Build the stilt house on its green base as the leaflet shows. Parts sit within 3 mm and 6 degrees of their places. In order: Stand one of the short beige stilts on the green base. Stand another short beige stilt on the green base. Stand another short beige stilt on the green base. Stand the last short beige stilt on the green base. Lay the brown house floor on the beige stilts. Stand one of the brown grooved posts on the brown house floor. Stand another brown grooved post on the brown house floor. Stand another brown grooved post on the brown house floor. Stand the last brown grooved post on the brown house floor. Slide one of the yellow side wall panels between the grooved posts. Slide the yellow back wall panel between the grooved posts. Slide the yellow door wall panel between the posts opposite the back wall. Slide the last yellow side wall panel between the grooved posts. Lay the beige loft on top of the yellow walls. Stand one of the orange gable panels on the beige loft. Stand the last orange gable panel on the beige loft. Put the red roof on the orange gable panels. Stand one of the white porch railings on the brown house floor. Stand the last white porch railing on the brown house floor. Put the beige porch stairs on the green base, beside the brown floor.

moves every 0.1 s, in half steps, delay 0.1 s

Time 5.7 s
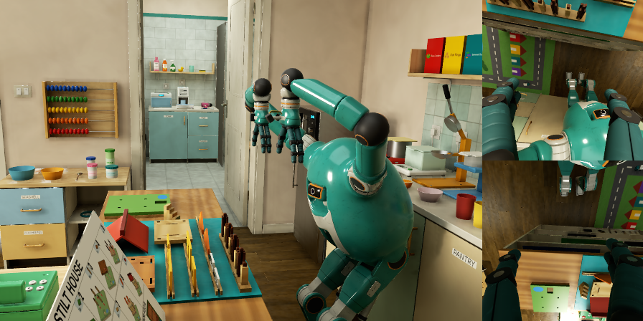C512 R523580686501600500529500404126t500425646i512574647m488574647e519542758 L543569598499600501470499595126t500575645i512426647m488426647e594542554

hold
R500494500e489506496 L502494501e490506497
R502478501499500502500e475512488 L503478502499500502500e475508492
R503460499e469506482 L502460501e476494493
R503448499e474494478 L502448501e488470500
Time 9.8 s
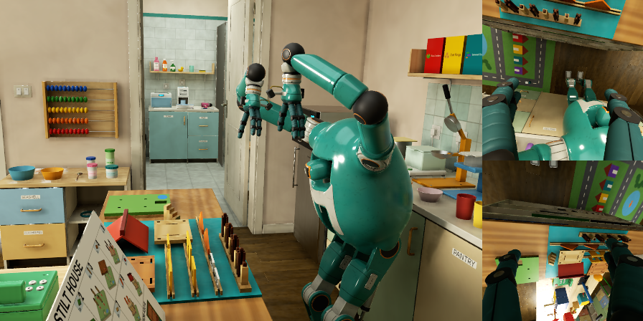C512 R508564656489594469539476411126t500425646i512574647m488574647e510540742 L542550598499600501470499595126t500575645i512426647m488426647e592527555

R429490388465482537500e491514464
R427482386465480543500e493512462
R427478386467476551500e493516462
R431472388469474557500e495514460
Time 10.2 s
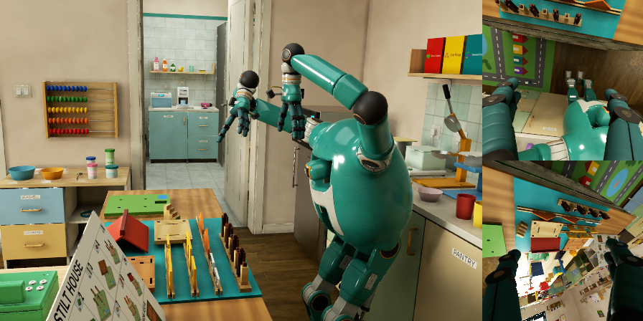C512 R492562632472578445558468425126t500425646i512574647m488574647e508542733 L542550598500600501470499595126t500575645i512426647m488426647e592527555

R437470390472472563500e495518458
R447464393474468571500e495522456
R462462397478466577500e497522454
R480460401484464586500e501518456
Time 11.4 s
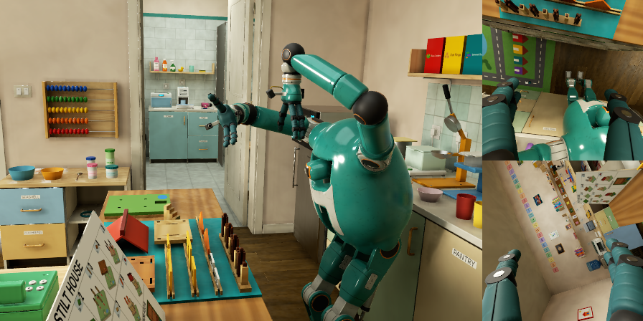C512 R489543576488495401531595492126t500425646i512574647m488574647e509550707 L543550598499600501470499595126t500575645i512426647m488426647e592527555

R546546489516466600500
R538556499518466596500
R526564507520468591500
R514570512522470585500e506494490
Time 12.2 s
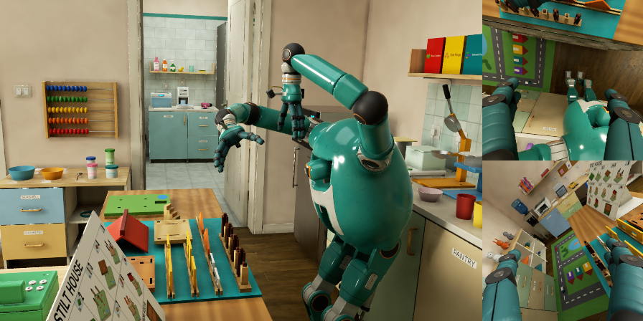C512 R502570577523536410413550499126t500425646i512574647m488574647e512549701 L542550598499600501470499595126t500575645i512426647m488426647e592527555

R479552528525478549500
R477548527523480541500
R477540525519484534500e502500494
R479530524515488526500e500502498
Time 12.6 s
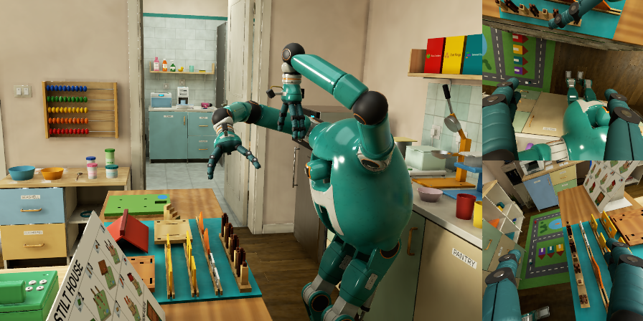C512 R497582583519560422402516488126t500425646i512574647m488574647e513547699 L543550598499600501470499595126t500575645i512426647m488426647e592527555

R484522520514490520500e502498496
R488512514510494514500e502496494
R494510506506496508500
R498502502
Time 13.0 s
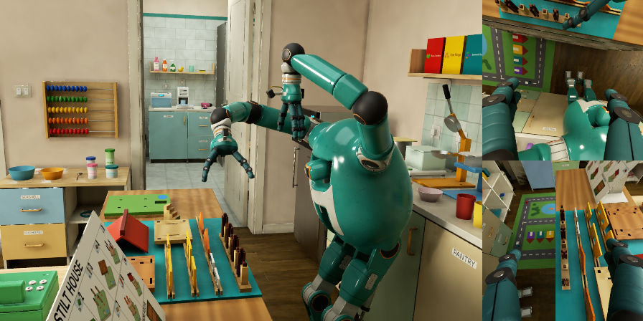C512 R493588588514570430402501481126t500425646i512574647m488574647e513547698 L543550598499600501470499595126t500575645i512426647m488426647e592527555

hold
hold
R500500500
R500504500t500504500i500496500m500496500
R500520500t500512500i500488500m500488500
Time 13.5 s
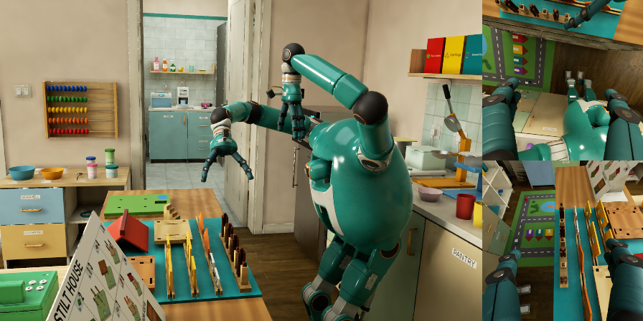C512 R493588588514570430402500480126t500425646i512574647m488574647e513547698 L543550598499600501470499595126t500575645i512426647m488426647e592527555

R500538500
R502558500t500510499i500490499m500490499
R504572500500500502500t500507500i500489500m500489500
R502580500500502502500t500506500i500489500m500489500
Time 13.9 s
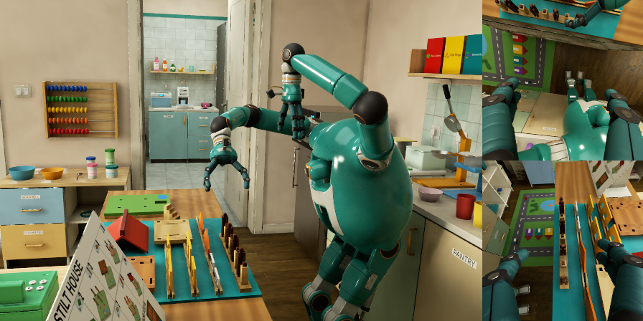C512 R494598588514571430402500480103t500439646i512559647m488559647e512551699 L542550598499600501470499595126t500575645i512426647m488426647e592527555

R502582500t500506500i500488500m500488500
R502580500t500506500i500489500m500489500
R504574500t500507500i500488500m500488500
R502558500498500502500t500508500i500488500m500488500
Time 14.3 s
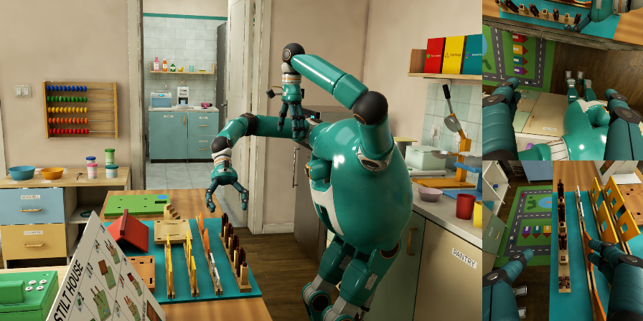C512 R494615588513571430402499481082t500446646i512545647m488545647e510560699 L542550598499600501470499595126t500575645i512426647m488426647e592527555

R502542500t500509500i500488500m500488500e500516498
R500522500t500509500i500495500m500495500e502504498
Rt500509500i500496500m500496500e500500498
Rt500509500
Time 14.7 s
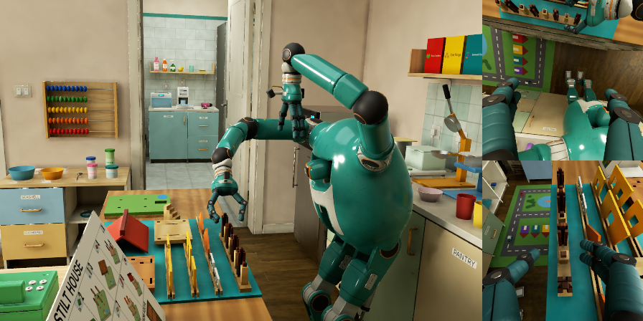C512 R495623588512570430402498481060t500457646i512534647m488534647e510564699 L543550598499600501470499595126t500575645i512426647m488426647e592527555

R500500502t500502500i500497500m500497500
Rt500509498i500491498m500491498
R500500500t500502500i500499500m500499500
Rt500510499i500495499m500495499
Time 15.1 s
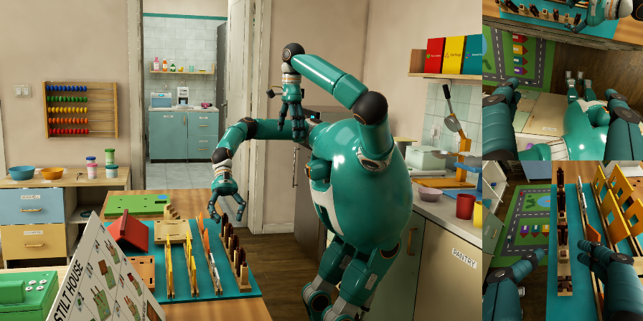C512 R494623589512570430402498481046t500465645i512529646m488529646e510564699 L543550598499600501470499595126t500575645i512426647m488426647e592527555

Rt500501501i500504501m500504501
hold
hold
Rt500499500
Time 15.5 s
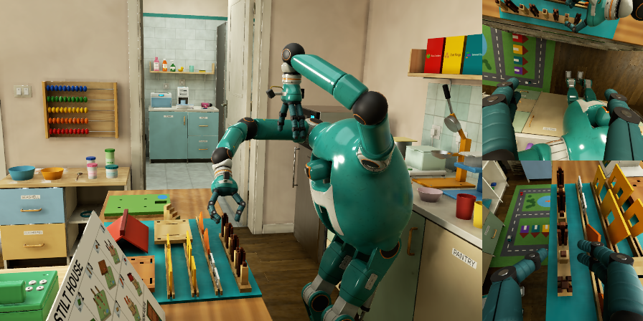C512 R494623589513570430402498481047t500467646i512531647m488531647e510565699 L542550598499600501470499595126t500575645i512426647m488426647e592527555

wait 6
R498504496502498498500t500509500i500491500m500491500
R496510494504496496500t500512500i500488500m500488500
R498526496502498496500t500513500i500487500m500487500
R500540498t500513500i500487500m500487500
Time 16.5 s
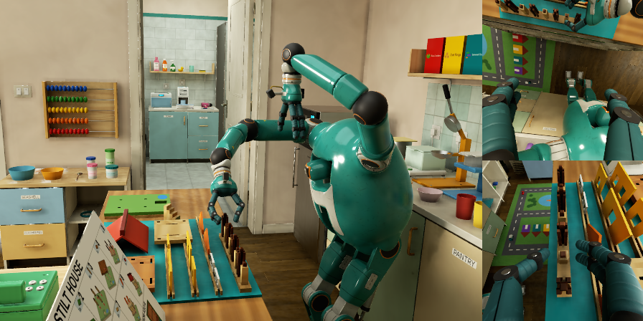C512 R494624588515571431402500479034t500474646i512526647m488526647e510566697 L543550598499600501470499595126t500575645i512426647m488426647e592527555

R500542500t500503499i500497499m500497499
R498532500t500510496i500491497m500491497
R498518500500500500500t500504499i500497499m500497499
R500506500t500512496i500491497m500491497
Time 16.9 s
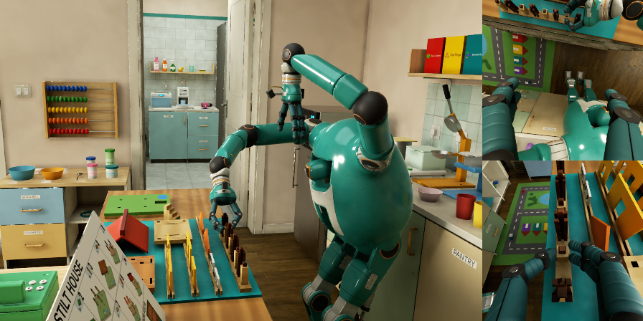C512 R494632588515571431402501480015t500483645i512516646m488516646e511572696 L542550598499600501470499595126t500575645i512426647m488426647e592527555

Rt500520492i500485495m500485495
Rt500523489i500482493m500482493
hold
hold
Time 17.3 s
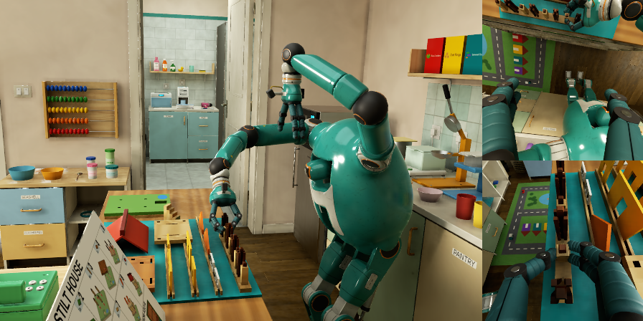C512 R494632588515571431402501479012t500485645i512515646m488514646e511572696 L543550598499600501470499595126t500575645i512426647m488426647e592527555

hold
R500486500
R500468500
R500444500
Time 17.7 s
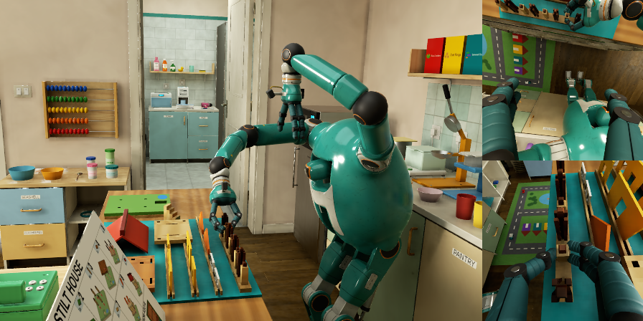C512 R494630588515571431402501479012t500485645i512515646m488514646e511572696 L542550598500600501470499595126t500575645i512426647m488426647e592527555

R502426502
R500408504
R496400508
R477420535500502500500
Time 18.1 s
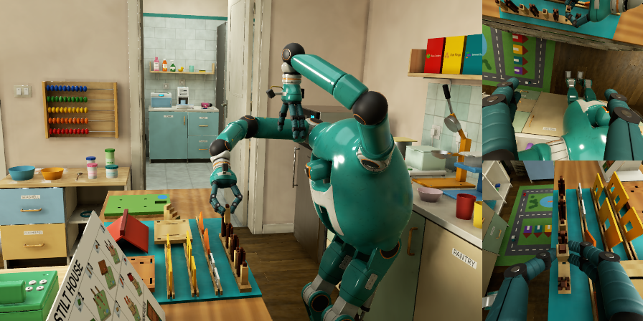C512 R494613588515571431402501480012t500485645i512515646m488514646e510562698 L543550598499600501470499595126t500575645i512426647m488426647e592527555

R458448565500504500500e485462560
R444472585500506500500e480476574
R442490591500506500500e480492578
R442500593500506498500e482502576
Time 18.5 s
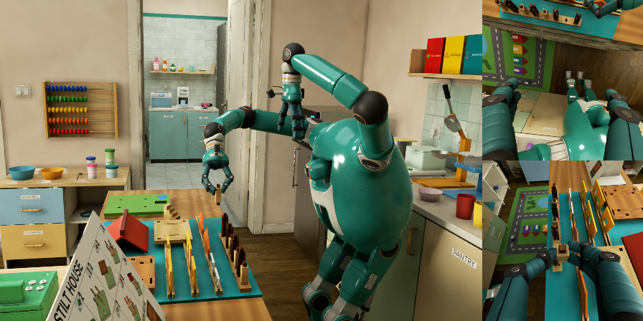C512 R484603603512571431401500483012t500485645i512515646m488514646e508554709 L542550598499600501470499595126t500575645i512426647m488426647e592527555

R440496593500506500500
R440494591500506500500
R440498591500506500500
R444506585500506500500
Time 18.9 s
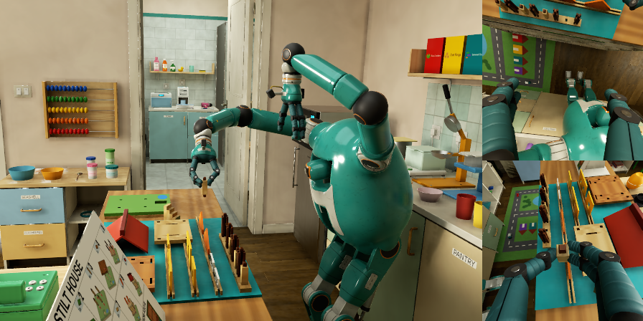C512 R472602623509571430401501488012t500485645i512515646m488514646e505555726 L543550598499600501470499595126t500575645i512426647m488426647e592527555

R450518575500506500500
R469530545
R488536516e500510508
R498526502e500504498
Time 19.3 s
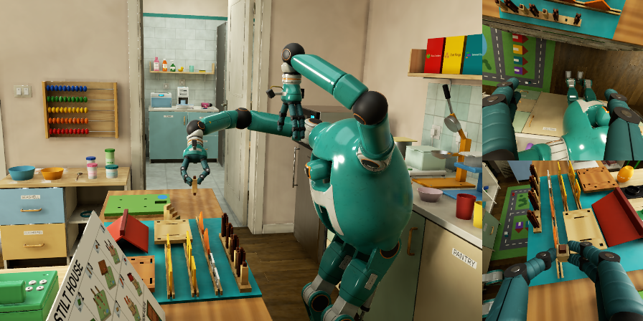C512 R463607636507571429400501491012t500485645i512515646m488514646e504558736 L542550598499600501470499595126t500575645i512426647m488426647e592527555

Re500502500
hold
hold
hold
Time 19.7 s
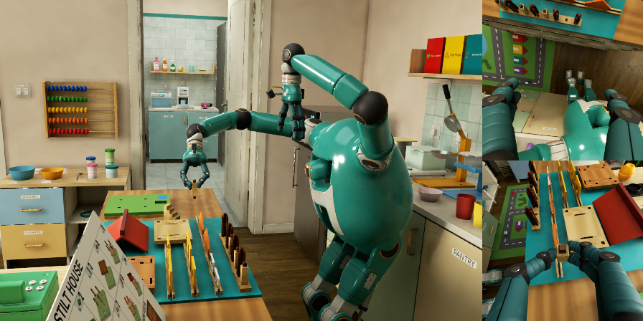C512 R463609636507571430400501491012t500485645i512515646m488514646e504559736 L543550598500600501470499595126t500575645i512426647m488426647e592527555

B502498501
Rm500482492 B505494501
R498502500 B509488502
B512484503
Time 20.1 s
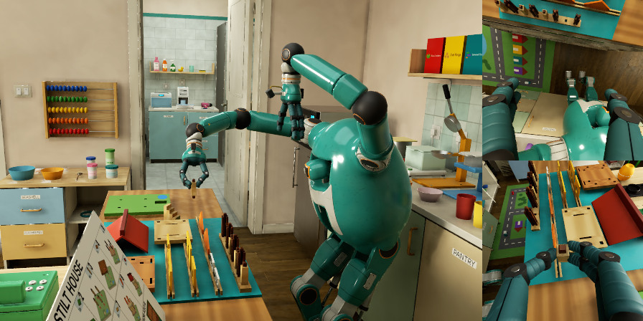C512 R462609636507571430400500491012t500485645i512515646m488514646e503559736 L541550598499600501470499595126t500575645i512426647m488426647e591527555

B515480505
B518476506
B521472506
B524469507
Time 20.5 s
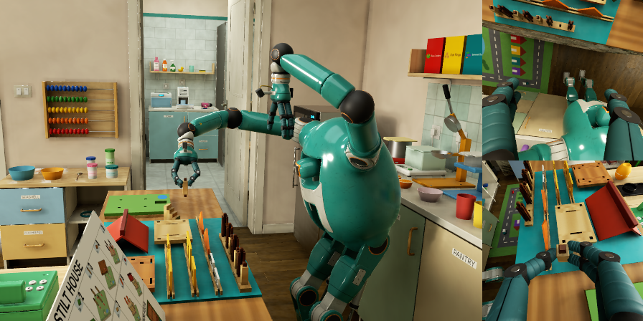C512 R453609641508571430401500489012t500485645i512515646m488514646e493559741 L533550604499600501468499595126t500575645i512426647m488426647e584527561

B526467507
B527466508
B527465508
B528463508
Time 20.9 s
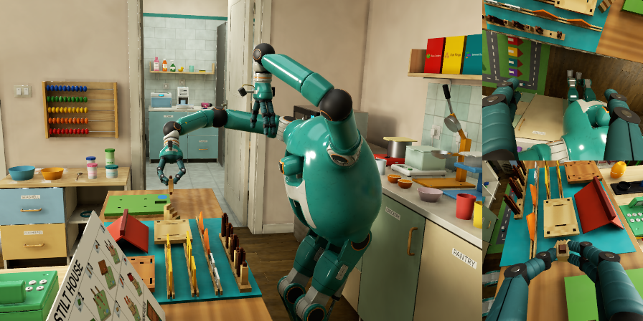C512 R438609648510571430401501487012t500485645i512515646m488514646e477559748 L519550613499600501466499594126t500575645i512426647m488426647e572527571

B529462508
B529463508
B528464508
B526466508
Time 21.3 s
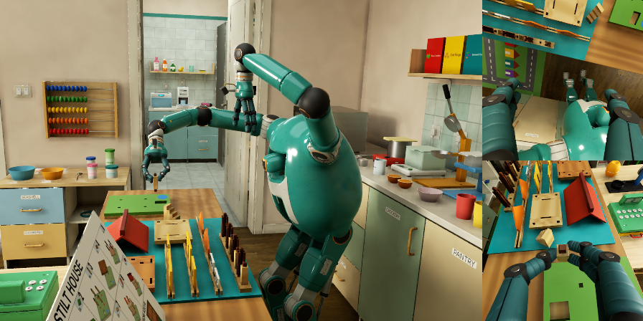C512 R422609655511571430401501485012t500485645i512515646m488514646e459559757 L504550623499600501464499593126t500575645i512426647m488426647e558527581

B525468508
B523471507
B520473506
B517477505
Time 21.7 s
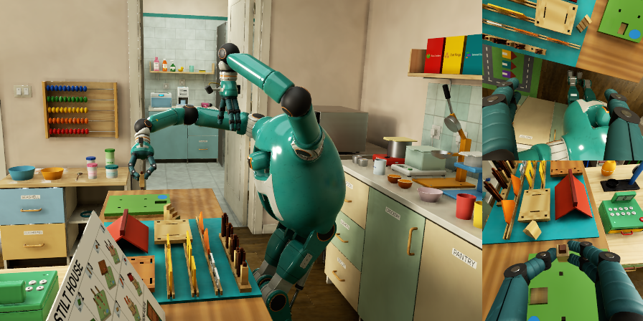C512 R408609661513571430402501482012t500485645i512515646m488514646e442559763 L491550630499600501462499592126t500575645i512426647m488426647e546527590

B515481504
B512485503
B508490502
Ri500484494m500481491 B504494501
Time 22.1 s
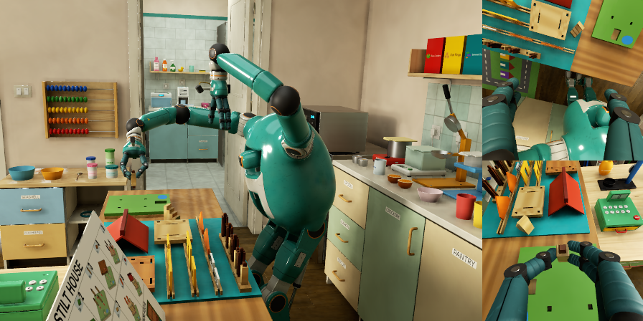C512 R400609664514571431402501481012t500485645i512515646m488514646e432559767 L483550634499600501461499592126t500575645i512426647m488426647e538527595

hold
hold
hold
hold
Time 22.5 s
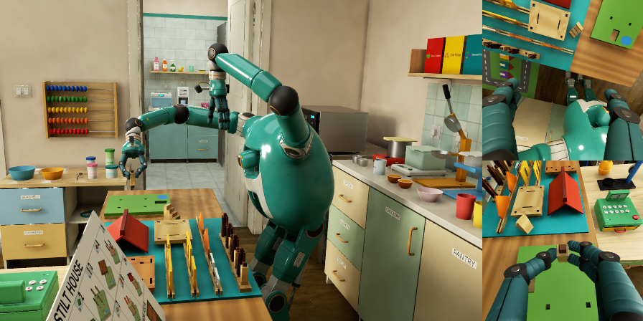C512 R400609664514571431402500481012t500485645i512515646m488514646e431559768 L483550634499600501461499592126t500575645i512426647m488426647e536527596

hold
hold
hold
hold
R493488507
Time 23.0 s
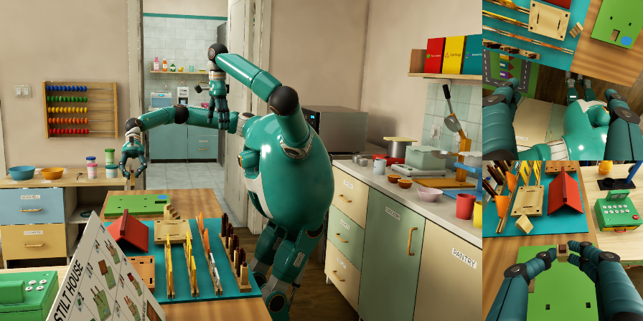C512 R400609664514571431402501481012t500485645i512515646m488514646e431559768 L483550634499600501461499592126t500575645i512426647m488426647e537527596

R483480520
R469500538
R455532555
R443550566
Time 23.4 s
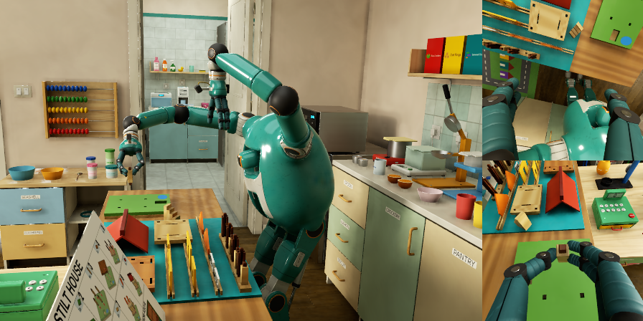C512 R395609670514571431402500481012t500485645i512515646m488514646e431559770 L483550634499600501461499592126t500575645i512426647m488426647e537527596

R443552568
R448552564500500502500
R455552555
R472548533
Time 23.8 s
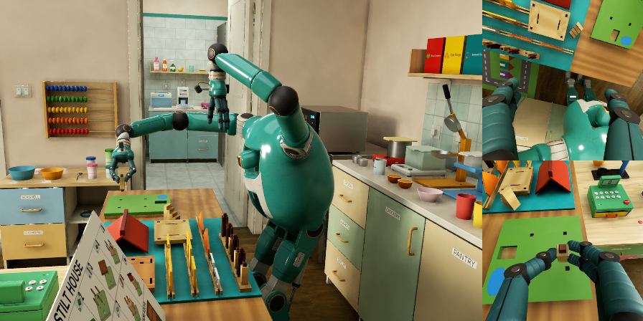C512 R383620685513571431402500481012t500485645i512515646m488514646e430568775 L483550634499600501461499592126t500575645i512426647m488426647e537527596

R488540513
R496522503
hold
hold
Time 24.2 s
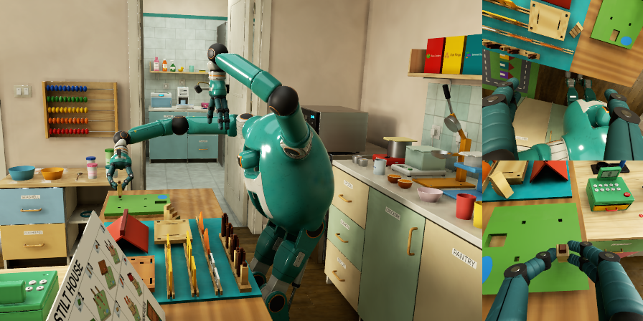C512 R381627688513571431402500481012t500485645i512515646m488514646e430573775 L483550634499600501460499592126t500575645i512426647m488426647e537527596

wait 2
R502502498
R505504495498500502500
R505508495e500498500
R505508495498498502500
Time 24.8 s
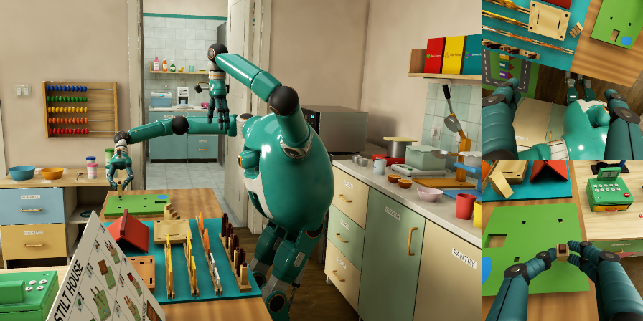C512 R381627687513571430402499481012t500485645i512515646m488514646e430573775 L483550634499600501461499592126t500575645i512426647m488426647e537527596

R505508495
R502512496
R500510500
R500512502
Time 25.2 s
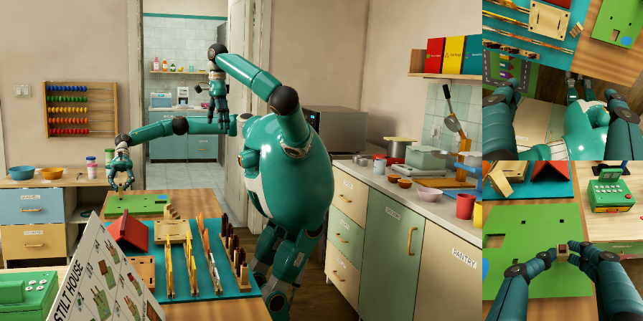C512 R382629686513570430402498480012t500485645i512515646m488514646e430574775 L483550634499600501461499592126t500575645i512426647m488426647e537527596

R500512500
R498510500
R500506500
hold
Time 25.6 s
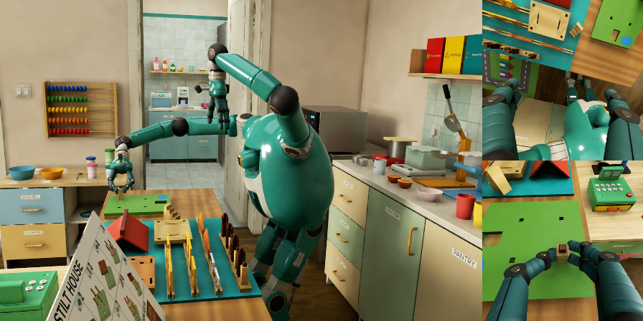C512 R382631686513570430402498480012t500485645i512515646m488514646e430575774 L483550634499600501461499592126t500575645i512426647m488426647e537527596

hold
Rt500521490m500482492
R500502500t500510496i500492498m500491497
Rt500499500i500500501m500500501
R500500500t500498500i500501500m500501500
Rt500498500i500503500m500503500
Rt500497500i500504499m500504499
